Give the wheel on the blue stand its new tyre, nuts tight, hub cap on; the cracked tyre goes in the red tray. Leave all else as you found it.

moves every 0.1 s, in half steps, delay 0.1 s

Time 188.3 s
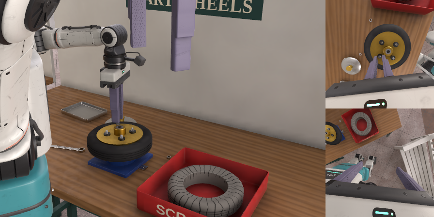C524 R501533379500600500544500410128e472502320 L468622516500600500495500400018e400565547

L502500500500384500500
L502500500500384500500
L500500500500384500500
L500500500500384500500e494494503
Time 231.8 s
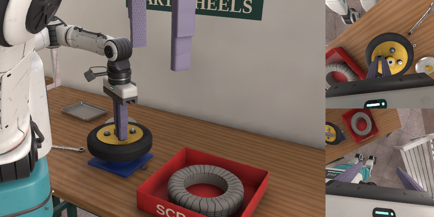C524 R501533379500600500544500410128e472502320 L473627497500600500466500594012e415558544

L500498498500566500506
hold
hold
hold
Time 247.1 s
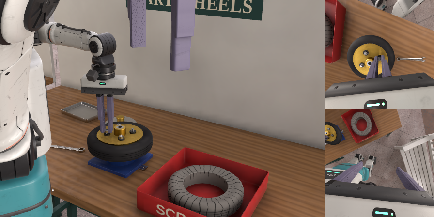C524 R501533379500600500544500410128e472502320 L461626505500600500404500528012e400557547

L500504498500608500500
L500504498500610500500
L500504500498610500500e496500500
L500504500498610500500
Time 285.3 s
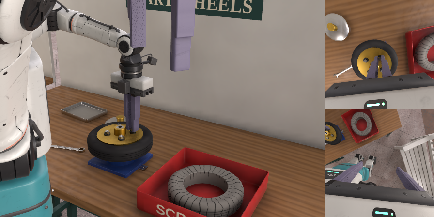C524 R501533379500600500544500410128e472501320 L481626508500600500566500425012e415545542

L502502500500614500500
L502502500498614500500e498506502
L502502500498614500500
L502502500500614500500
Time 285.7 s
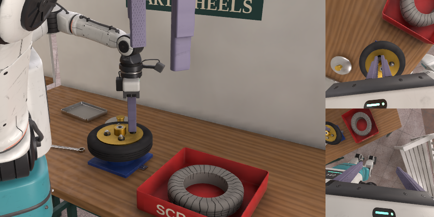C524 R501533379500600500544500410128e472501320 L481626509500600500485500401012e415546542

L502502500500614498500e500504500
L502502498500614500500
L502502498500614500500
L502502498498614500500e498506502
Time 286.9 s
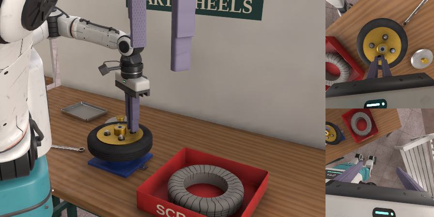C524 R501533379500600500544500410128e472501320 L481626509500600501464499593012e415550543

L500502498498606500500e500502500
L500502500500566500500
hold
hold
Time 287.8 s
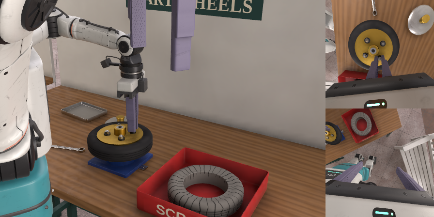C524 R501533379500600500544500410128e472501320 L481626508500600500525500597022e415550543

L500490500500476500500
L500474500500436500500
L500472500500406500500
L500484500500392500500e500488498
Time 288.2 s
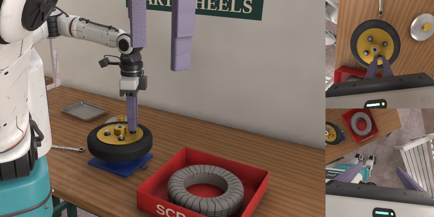C524 R501533379500600500544500410128e472501320 L481623508500600500492500600018e415549543

L502496500500386500500e502488498
L502500498500384500500
L500500498500382500500e502492498
L500500498500382500500
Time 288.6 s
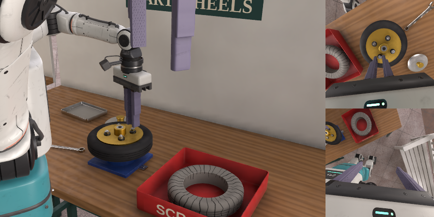C524 R501533379500600500544500410128e472501320 L481622508500600500419500558018e415547542

L500500498500384500500
L500502498500384500500e500490498
L500500500500384500500
L502498500500384500500
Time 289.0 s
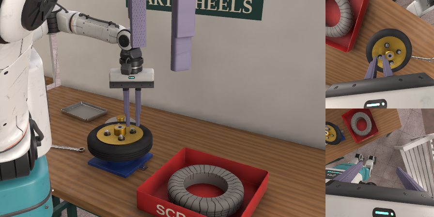C524 R501533379500600500544500410128e472501320 L481622508500600500404500473018e415545542

L502500498500384500500e502490498
L502502498500384500500
L500500498500384500500e504490496
L500500500500382500500
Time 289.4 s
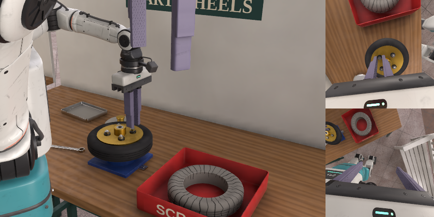C524 R501533379500600500544500410128e472501320 L482622508500600500461500408018e416544541

L500500500500384500500e500490498
L500500498500384500500
L502500498500384500500e502488496
L502500498500384500500
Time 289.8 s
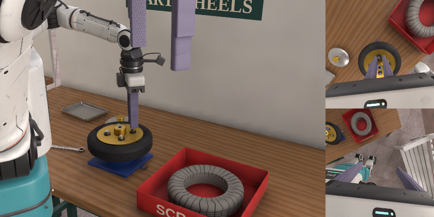C524 R501533379500600500544500410128e472501320 L482622507500600500547500412018e416541541

L502500500500382500500
L500500500500382498500e500488496
L498508502500388498500
L495524507500394500500
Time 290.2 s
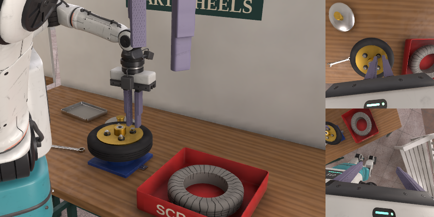C524 R501533379500600500544500410128e472502320 L482622507500600500598500481018e416539540

L495528509498422500482e498502502
L498514504500464500500
L500502500
hold
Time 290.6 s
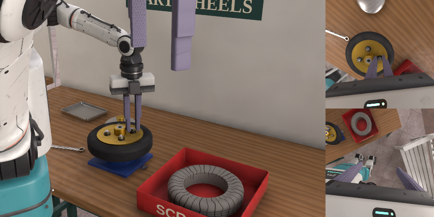C524 R501533379500600500544500410128e472501320 L481626508500600500596500527018e416539540

hold
hold
L500500500500526500500
L500500500500572500500
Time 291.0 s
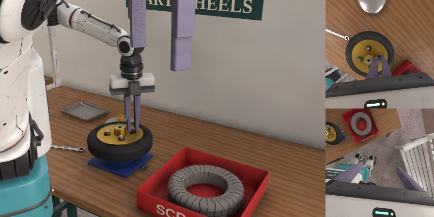C524 R501533379500600500544500410128e472501320 L481626508500600500597500525012e416540540

L500500502498604500500
L500500502498612500500e496508502
L502500502500614500500
L502500500500614498500
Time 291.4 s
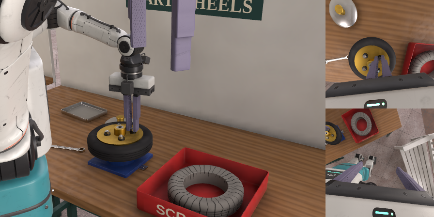C524 R501533379500600500544500410128e472502320 L481626508500600500587500450012e416542541

L502500500500614498500e498506502
L502500500500614500500
L502500500500614500500
L502500500500614498500e498506502
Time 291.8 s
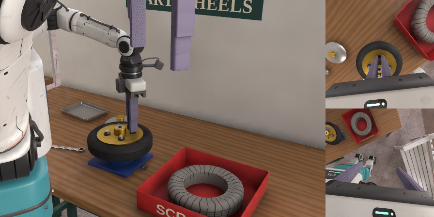C524 R501533379500600500544500410128e472502320 L481626508499600500517500401012e415545542

L502500500500614498500
L502500500500612500500
L502500498500612500500e498506502
L502500498500614498500
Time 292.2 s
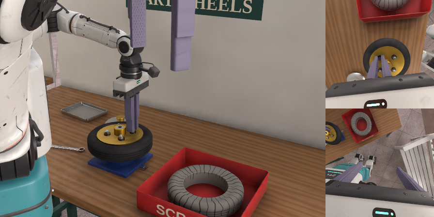C524 R501533379500600500544500410128e472501320 L481626509500600500436500423012e415546542

L502500498498614500500
L502500498498614500500e502504500
L502500498500614500500
L502500498500614500500
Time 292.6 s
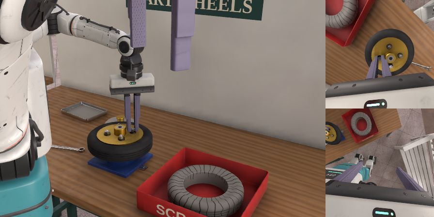C524 R501533379500600500544500410128e472502320 L481627509500600500400500500012e415547542

L502500498500614500500e498504502
L500500498498614500500
L500500498498614500500
L500500498500614500500e500502500
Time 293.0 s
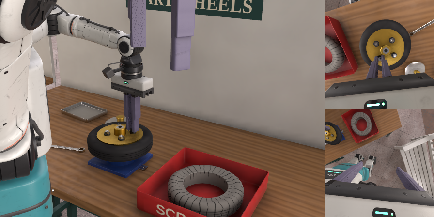C524 R501533379500600500544500410128e472501320 L481627509500600500436500576012e415549543

L500500498500614500500
L500500498500614500500
L500500498500588500510
L500500500500542500506
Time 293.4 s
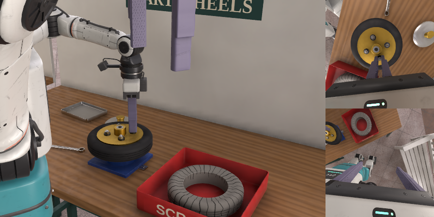C524 R501533379500600500544500410128e472501320 L481627508500600500515500599012e415550543

hold
hold
hold
hold
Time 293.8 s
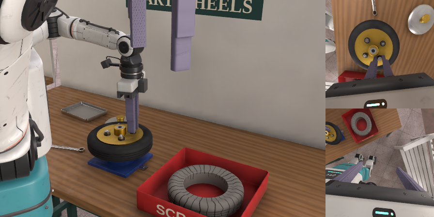C524 R501533379500600500544500410128e472501320 L481627508500600500525500597018e415551543

L500492500500476500500e500488498
L500474500500436500500e496480498
L500470500500406500500e496482498
L500484500500390500500e500488498
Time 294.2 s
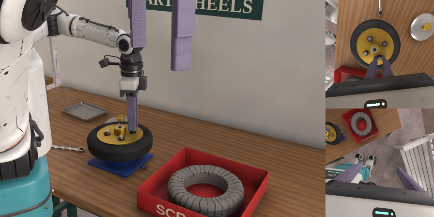C524 R501533379500600500544500410128e472501320 L481623508500600500492500600018e415547543

L500498498500384500500e502492498
L500500498500384500500
L500500498500384500500e502492498
L502500498500384500500
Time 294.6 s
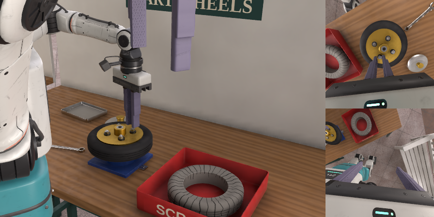C524 R501533379500600500544500410128e472501320 L481622508500600500418500558018e415546542

L502500498500384500500e502490498
L500500500500384500500
L500500500500384500500e500490498
L500500498500384500500
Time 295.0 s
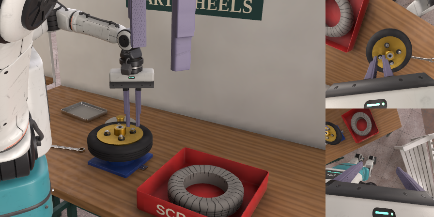C524 R501533379500600500544500410128e472501320 L481622508500600500404500473018e415544542

L502500498500384500500
L502500498500384500500e502488496
L500500500500382500500
L500500500500382500500
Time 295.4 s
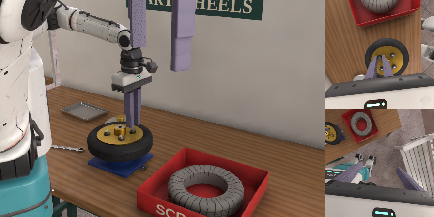C524 R501533379500600500544500410128e472502320 L482622508500600500461500408018e416542541

L500500498500384500500e502486496
L502500498500384500500
L502500498500384500500
L500500500500384500500e500488496
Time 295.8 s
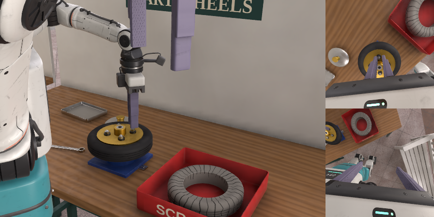C524 R501533379500600500544500410128e472501320 L482622507500600500547500412018e416540540

L500498500500384498500
L500500498500384498500e500486496
L498510502500386500500
L497526506500394500500
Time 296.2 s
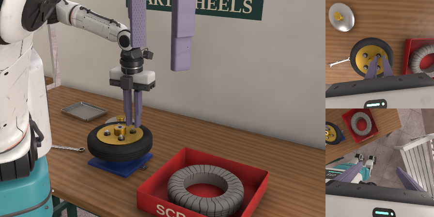C524 R501533379500600500544500410128e472501320 L482622507500600500598500481018e416537539

L497530508500422500482e500502500
L496516504498464500500
hold
hold
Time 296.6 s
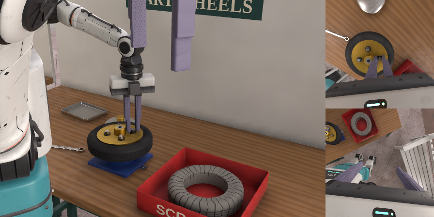C524 R501533379500600500544500410128e472502320 L481627508500600500596500527012e416538539

hold
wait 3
L500498500500548500500
L500498500500596500500
L500498500500612500500e498508504
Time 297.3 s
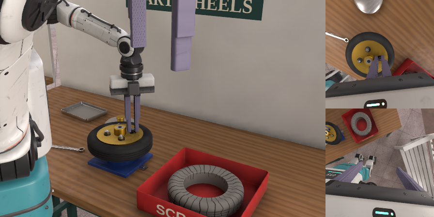C524 R501533379500600500544500410128e472502320 L481627508500600500600500502012e416539540

L502498500500614500500
L502498500500614500500e498504502
L502498500500612500500
L502498500500612500500
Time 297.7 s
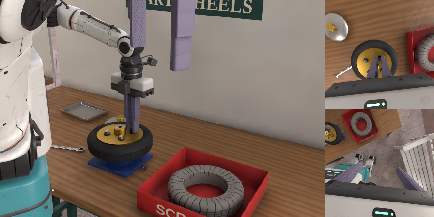C524 R501533379500600500544500410128e472501320 L481627508500600500566500425012e416541541

L502498500500614500500e496508504
L502498500500614500500
L502498500500614500500
L502498500500614500500e498506502
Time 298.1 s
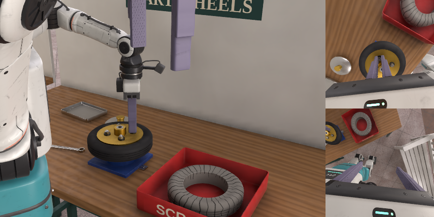C524 R501533379500600500544500410128e472501320 L481627508500600500485500401012e416544541

L502498500500614500500
L502498498500614500500e498504502
L502498498498614500500
L502498498498614500500
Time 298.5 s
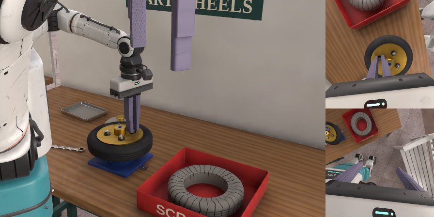C524 R501533379500600500544500410128e472501320 L481627509500600501414500448012e416545542

L502498498500614500500e496504502
L502498498500614498500
L502498498498614500500
L500498498498614500500e498506502
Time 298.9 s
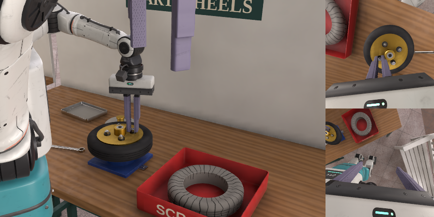C524 R501533379500600500544500410128e472502320 L481627509500600501405500532012e416547542

L500498498500614500500
L500498498500614500500e500500500
L500498498498612500500
L500498498498612500500
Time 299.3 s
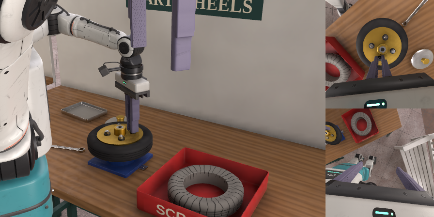C524 R501533379500600500544500410128e472501320 L481627509500600501464499593012e415548542

L500498498498606500510e496504502
L500498498500566500506
L500498500500522500500
hold
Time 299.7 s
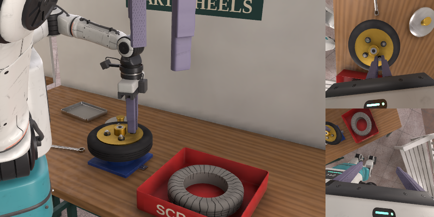C524 R501533379500600500544500410128e472501320 L481627508500600501524499597012e415548543

hold
L500500500
L500498500500494500500
L500482500500458500500
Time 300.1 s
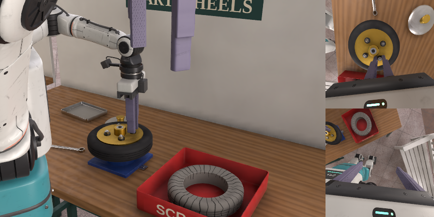C524 R501533379500600500544500410128e472501320 L481627508500600500524500597018e415548543

L500466500500418500500
L500474500500396500500e500482496
L500492498500388500500e502484496
L502500498500384500500e502492498
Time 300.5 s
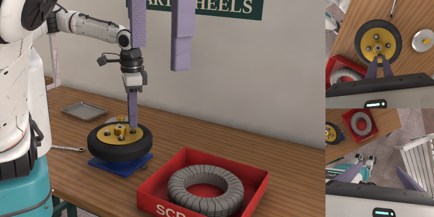C524 R501533379500600500544500410128e472501320 L481622508500600500462500592018e415545542

L500502498500384500500
L500500500500384500500e500490498
L500500500500382500500
L502500498500382500500
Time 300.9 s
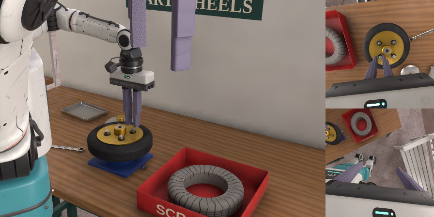C524 R501533379500600500544500410128e472501320 L481622508500600500404500528018e415544542

L502500498500384500500e502488496
L500500500500384500500
L500500500500384500500
L500500498500384500500e504488496
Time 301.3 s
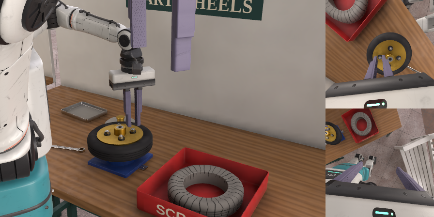C524 R501533379500600500544500410128e472502320 L482622508500600500418500443018e415542541

L500500498500384500500
L502500498500384500500e502486496
L500500500500384500500
L502498500500384500500e500486496
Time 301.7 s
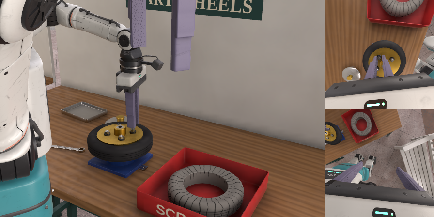C524 R501533379500600500544500410128e472501320 L482622507500600500493500400018e416539540

L500500498500382500500
L500500498500382500500e503486494
L500500498500384500500
L502500500500384500500
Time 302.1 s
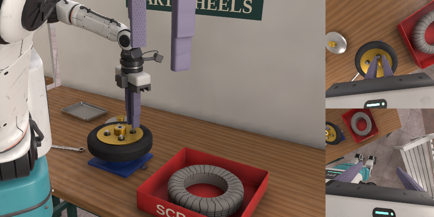C524 R501533379500600500544500410128e472501320 L482622507500600500574500433018e416536539

L500504500500384500500e501486494
L496518504500390498500
L495532509500404498482e495516509
L497524506498442500500e497524510
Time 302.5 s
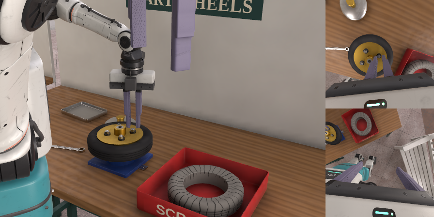C524 R501533379500600500544500410128e472501320 L481624508500600501599500511018e416536539

L500510502
hold
L500500500500508500500
L500500500500546500500
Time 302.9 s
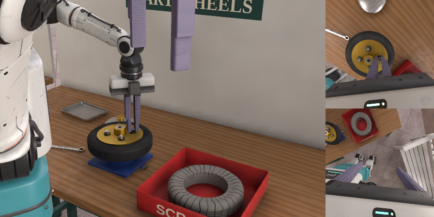C524 R501533379500600500544500410128e472502320 L481627508500600500596500527012e416538539

L500500500500588500500
L500500500500606500500e502508502
L502500500500608500500
L502500500500608500500
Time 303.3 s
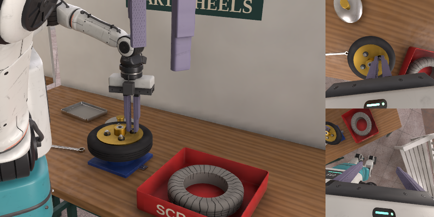C524 R501533379500600500544500410128e472501320 L481627508500600500593500463012e416540540

L502500500500608500500e496508504
L502500500500610500500
L502500500500610500500e498506502
L502502500500608498500
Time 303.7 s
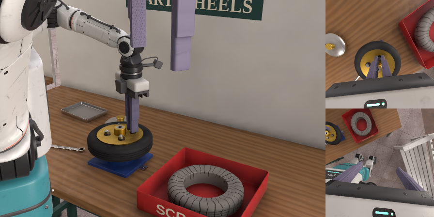C524 R501533379500600500544500410128e472502320 L481627508500600500534500406012e416542541

L502502500500608500500
L502502500500608500500e500506502
L502502498500608500500
L502502498500610500500
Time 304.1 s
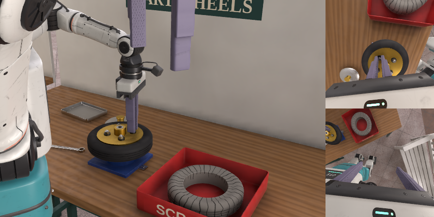C524 R501533379500600500544500410128e472501320 L481627509500600500454500411012e416544541

L502502498498610500500e498506502
L502502498498608500500
L502502498500608500500
L502502498500608500500e498506502
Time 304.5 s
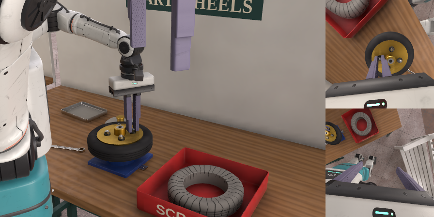C524 R501533379500600500544500410128e472502320 L481627509500600500403500474012e416546542

L502502498498608500500
L502502498498610500500e498504502
L500502498498606500500
L500502498500590500500
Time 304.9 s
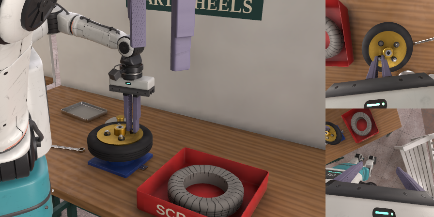C524 R501533379500600500544500410128e472501320 L481627509500600500416500554012e415547542

L500502498500568500500
L500502498498540500500
hold
L500500500500504500500
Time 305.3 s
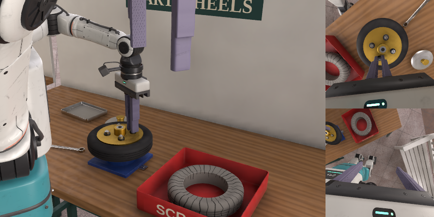C524 R501533379500600500544500410128e472501320 L481627508500600500445500584012e415548543

hold
L500500500500502500510
L500500500500502500506
hold
hold
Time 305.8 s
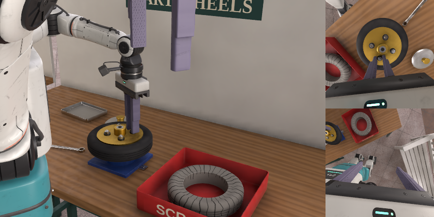C524 R501533379500600500544500410128e472501320 L481627508500600500446500584022e415548543

hold
hold
L500498500
L500478500
L499460506500492500534e490480499
